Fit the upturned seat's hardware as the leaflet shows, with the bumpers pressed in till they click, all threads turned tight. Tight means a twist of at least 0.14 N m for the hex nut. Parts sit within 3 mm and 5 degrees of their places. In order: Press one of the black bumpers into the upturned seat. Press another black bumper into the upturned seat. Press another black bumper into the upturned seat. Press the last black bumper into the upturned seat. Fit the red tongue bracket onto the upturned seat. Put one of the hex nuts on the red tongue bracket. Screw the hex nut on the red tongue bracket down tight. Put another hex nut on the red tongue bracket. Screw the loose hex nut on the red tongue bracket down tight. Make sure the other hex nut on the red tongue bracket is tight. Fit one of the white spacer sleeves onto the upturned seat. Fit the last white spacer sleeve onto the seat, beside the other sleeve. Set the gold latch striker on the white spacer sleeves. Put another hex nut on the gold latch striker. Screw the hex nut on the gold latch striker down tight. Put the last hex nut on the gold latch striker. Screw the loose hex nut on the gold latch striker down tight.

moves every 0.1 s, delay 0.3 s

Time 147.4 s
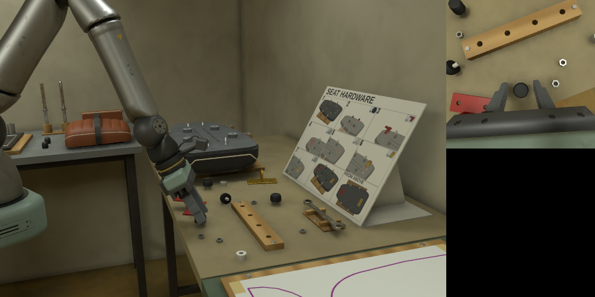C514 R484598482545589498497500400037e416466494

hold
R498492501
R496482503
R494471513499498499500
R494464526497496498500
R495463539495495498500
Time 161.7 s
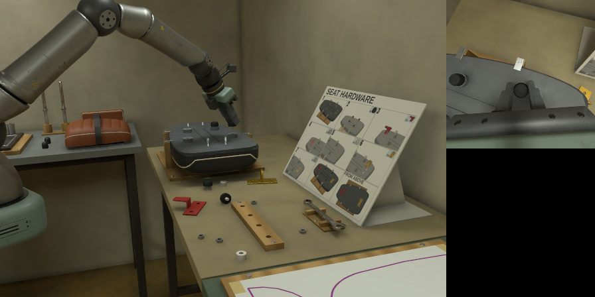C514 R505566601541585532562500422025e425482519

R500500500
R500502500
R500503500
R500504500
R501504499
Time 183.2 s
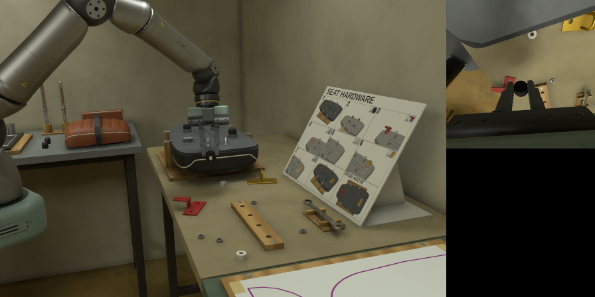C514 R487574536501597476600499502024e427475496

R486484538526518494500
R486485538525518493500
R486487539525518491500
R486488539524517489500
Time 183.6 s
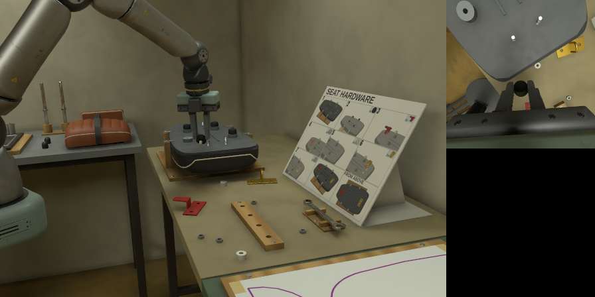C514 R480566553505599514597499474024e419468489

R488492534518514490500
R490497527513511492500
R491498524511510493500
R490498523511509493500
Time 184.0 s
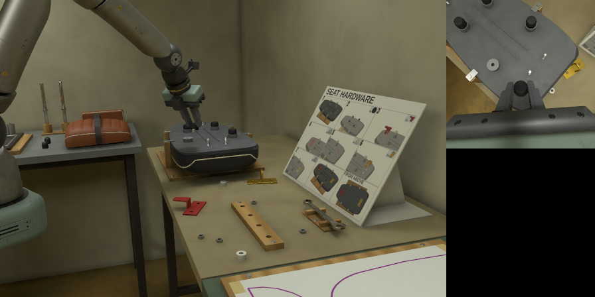C514 R475559570527586544586499449024e408460488

R491504522510507493500
R493509520508507493500
R493510519507507494500e490504531
R494511513505505495500e498505521
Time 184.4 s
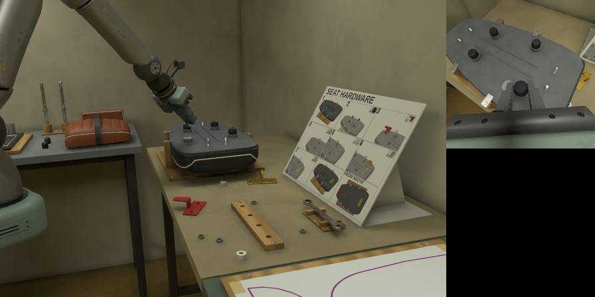C514 R471558582544572553577500436024e399457499

R498514505503503497500e504506514
R499511502e505505508
Re503502503
hold
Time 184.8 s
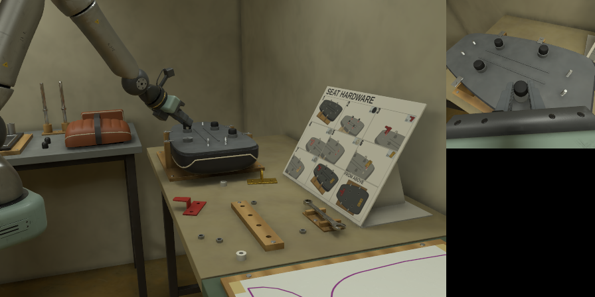C514 R468563589556562555570500429024e396458512

hold
hold
R500501501
R500503501500500499500
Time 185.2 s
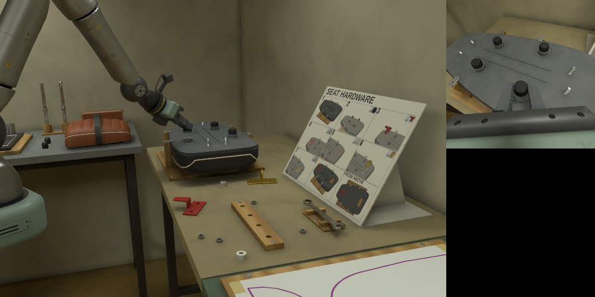C514 R468565590557560556570500428024e397460514

R500504501
R500504500501500500500
R500504500501500500500
R500505500
R500505501
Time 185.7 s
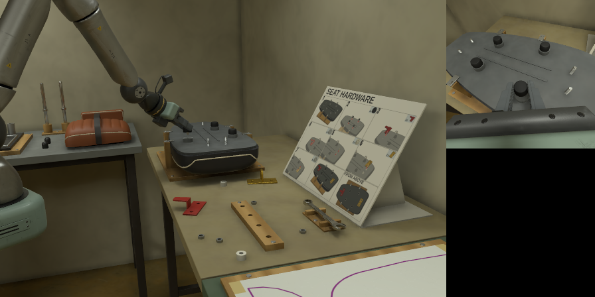C514 R468566590557560556570500428024e398460515

R500504500
R500504500
R500505500
R500505500
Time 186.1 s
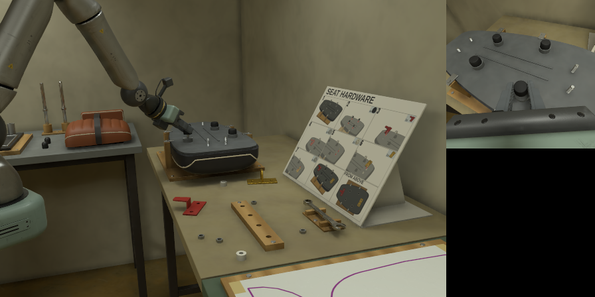C514 R468568590557560556570500428024e399461516

R500506501
R500504501
hold
hold
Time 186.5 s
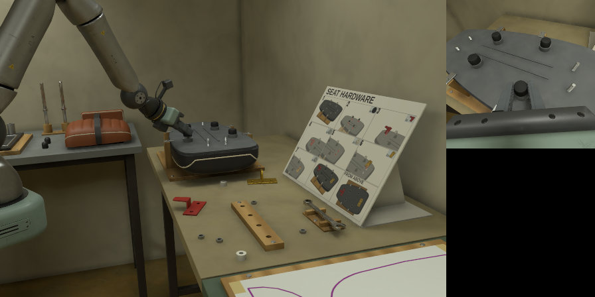C514 R468570590558559556570500428024e400462517

R500504501
R500506501
R500508501500500500500
R500510501
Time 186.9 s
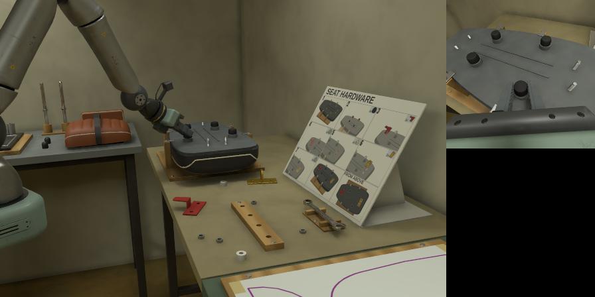C514 R468571590558559556570500428024e401462517

R500512501
R500514501
R500517501
R500519501
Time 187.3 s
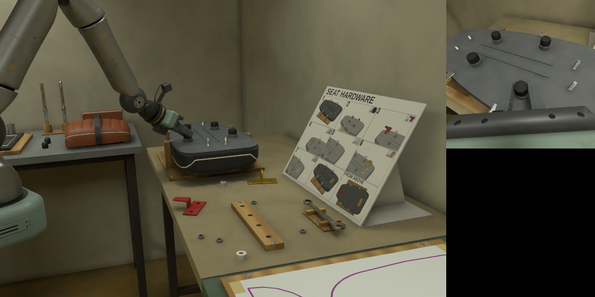C514 R468571590559557557570500428024e402463518

hold
hold
R500514501
R500508501
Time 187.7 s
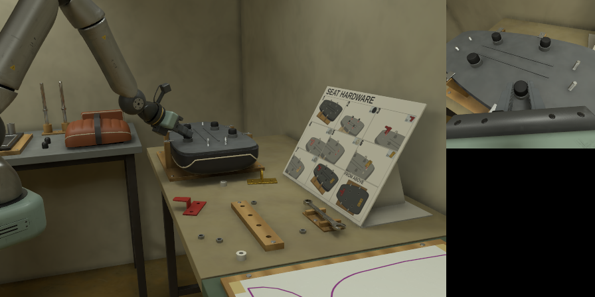C514 R468571590560555558570500428024e402463518

R500504501
R500501501
R500500501
R500499501
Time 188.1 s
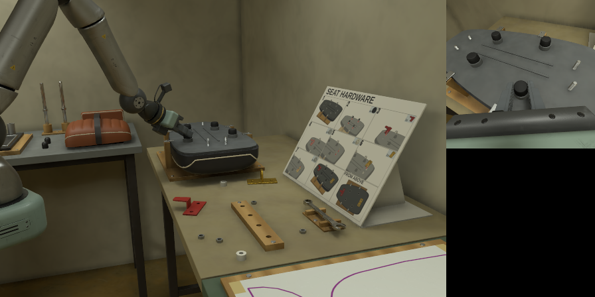C514 R468571590559557557570500428024e402463517

hold
hold
hold
R500500501500500500515
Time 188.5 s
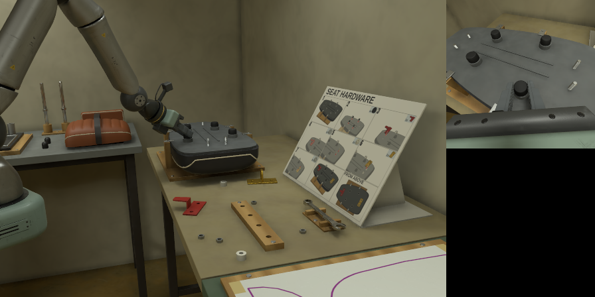C514 R468571590558559556570500428024e401463517

hold
hold
hold
hold
hold
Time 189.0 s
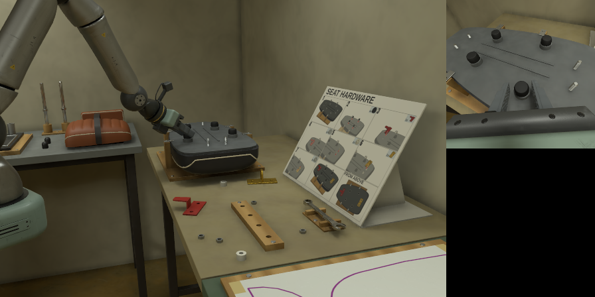C514 R468571590558559556570500428039e401462517

R495495493
R491491484497499500504
R491490468489497500500
R493494453481496500518
R497499443476492502500
R501504442473489505523
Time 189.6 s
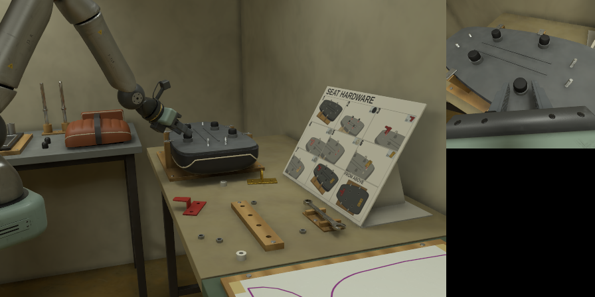C514 R466569587557560555570499429039e398460515

R504507450478489507500
R503507461484489507500e509499479
R504506465487488507500e509500483
R503507466488485509500e513502483
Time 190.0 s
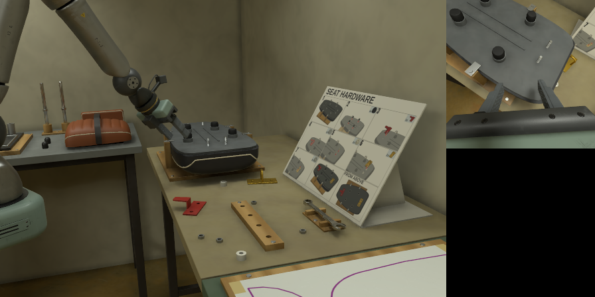C514 R463568564549579538578480441062e388454506

R505509459490482512500e519504479
R506511456494479513500
R506512456499477512500
R507513454503476511500
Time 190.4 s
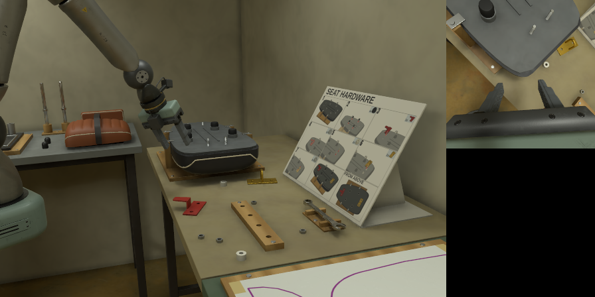C514 R464571547532591528591480463062e392454497

R509515451509475509500
R511518449513476507500
R511522454514481504500
R509524464512486501500
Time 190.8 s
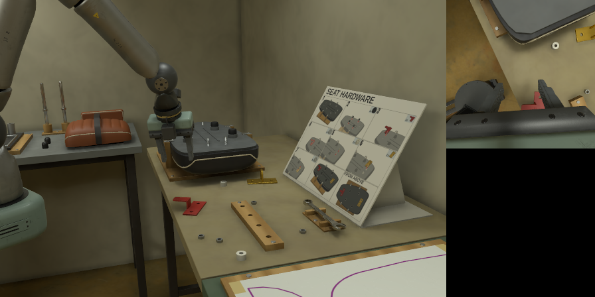C514 R466576527504595532600497496062e404458483

R505521480507492500500
R501516495
R500509502
hold
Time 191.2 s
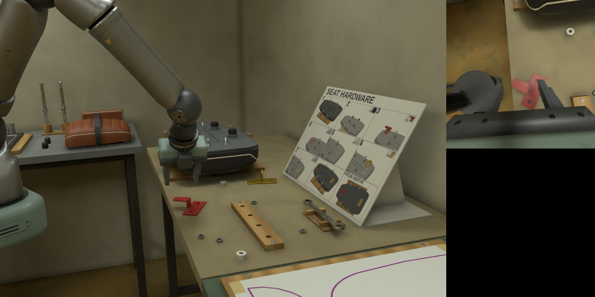C514 R470586508487586548597501526062e417470461

hold
hold
R498507504
R496514509499501500500
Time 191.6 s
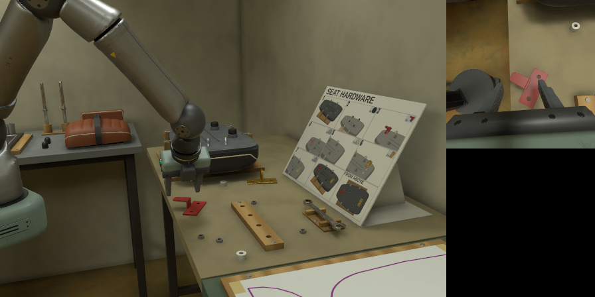C514 R470590506485585550596500528062e420474458

R496517510
R496516509
R497512506
R498507504
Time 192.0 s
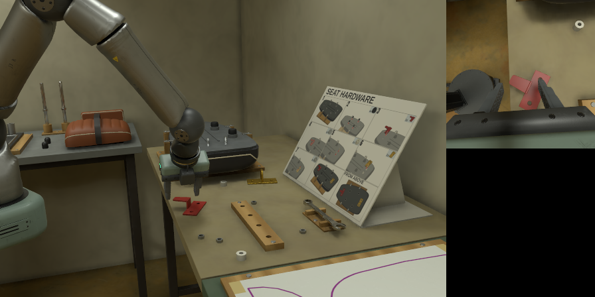C514 R469594509486586549596500527062e421475459

hold
hold
R501500500500500499460
R501500500500500499460
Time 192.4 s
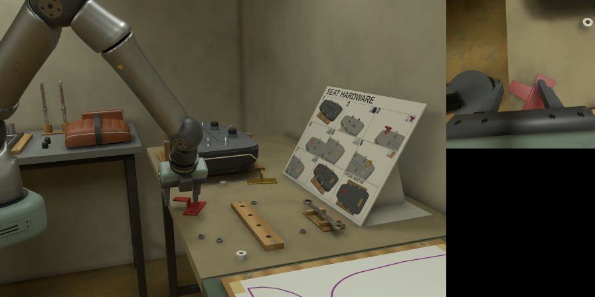C514 R468598511486586549596500527062e424477459

R500500500500500500460
hold
hold
hold
R500500500500500500460
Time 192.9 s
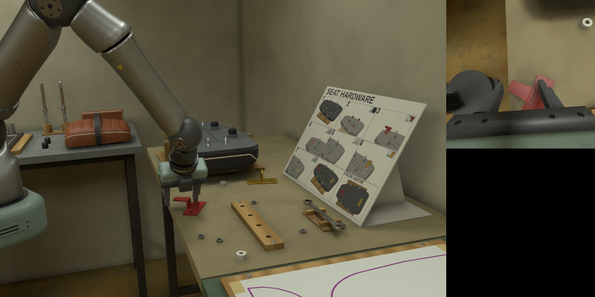C514 R468599511486586549596500527062e424477459

R500500500500500500490
R500500500500500500490
R500500500500500500490
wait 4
R500492501
R500482502500501500500
R500470507499503501500
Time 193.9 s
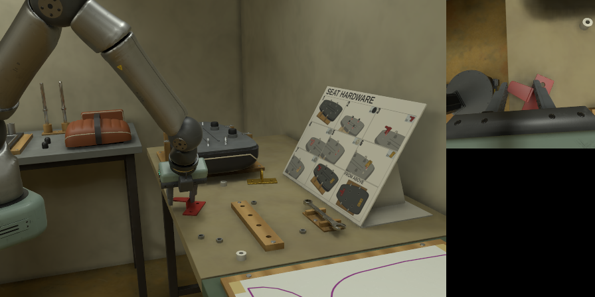C514 R468598511486586549596500527045e424477459

R499460515497504502500
R498457528495506503500
R498458539494508503500
R498464547494509503500
